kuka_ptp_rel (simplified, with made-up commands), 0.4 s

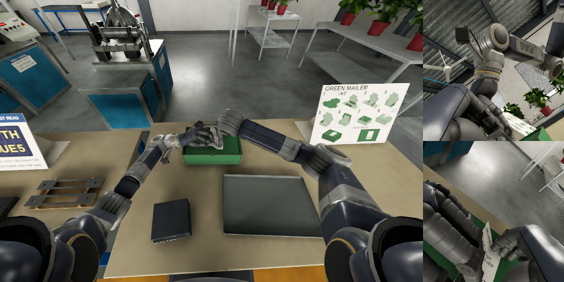R joints 22 67 -80 92 32 -83 64, 552 -41 878, 3 0 -100, 100 1 3, 73, tips 17 2 124, 21 91 125, 4 90 124, -13 92 122, -27 89 109. L joints 30 39 -56 55 139 -79 -103, 504 3 899, 1 -93 -37, 0 37 -93, 5, tips 15 -33 124, 20 -51 126, 5 -55 125, -12 -55 121, -27 -54 109. Torso joints 523. Base. Head 0 50. Camera 108 0 1380, 64 0 -77, 0 -100 0

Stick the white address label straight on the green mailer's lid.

R: PTP_REL {A1 0.01, A2 0.35, A3 -0.22, A4 0.23, A5 0.23, A6 -0.12, A7 0.34}
R: GRIP(70.4)
R: SET_thumb({thumb_x -0.4, thumb_y -1.5, thumb_z 0.0})
L: PTP_REL {A1 8.63, A2 -3.51, A3 -4.18, A4 7.52, A5 -2.01, A6 -0.56, A7 2.41}
L: GRIP(20.8)
L: SET_thumb({thumb_x 0.0, thumb_y 4.8, thumb_z 0.6})
L: SET_index({index_x 0.9, index_y -3.2, index_z 0.7})
L: SET_middle({middle_x -1.0, middle_y -3.2, middle_z 0.8})
L: SET_ring({ring_x -0.1, ring_y -4.4, ring_z 0.0})
L: SET_little({little_x -0.9, little_y -6.4, little_z 0.0})
